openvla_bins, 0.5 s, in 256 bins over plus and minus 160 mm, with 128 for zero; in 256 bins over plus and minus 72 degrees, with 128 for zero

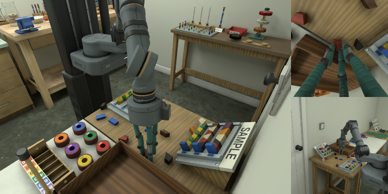R 11 184 586, 7 91 42, 75 -33 58, 26. Base. Camera 531, -1 -80 -59

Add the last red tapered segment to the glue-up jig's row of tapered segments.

118 87 139 129 139 136 43 128 128 128
